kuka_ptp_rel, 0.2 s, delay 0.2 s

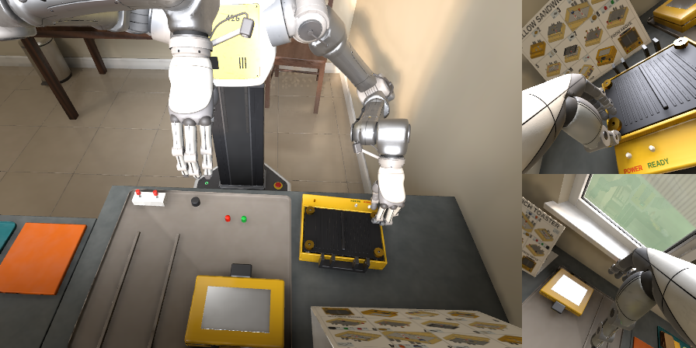R joints 106 40 -67 98 -104 94 -100, 561 38 443, 0 0 -100, 100 0 0, 104, tips 9 -10 133, 25 112 135, 7 113 135, -11 113 131. L joints -13 44 3 131 31 -76 28, 453 455 79, 0 -1 -100, -100 -9 0, 27, tips 15 -29 134, 26 -72 136, 7 -72 135, -11 -43 71. Torso joints 723. Base. Camera 949 150 836, -64 -3 -77, -4 100 0

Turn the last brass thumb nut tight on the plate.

R: PTP_REL {A1 0.07, A2 -0.07, A3 0.00, A4 0.05, A5 0.01, A6 0.07, A7 0.11}
L: PTP_REL {A1 3.63, A2 -5.18, A3 -2.27, A4 -2.66, A5 -11.06, A6 -9.03, A7 10.36}
L: GRIP(22.4)
L: SET_thumb({thumb_x 0.8, thumb_y -3.7, thumb_z -0.1})
L: SET_index({index_x 0.0, index_y 4.6, index_z 0.0})
L: SET_middle({middle_x 0.0, middle_y 2.7, middle_z 0.1})
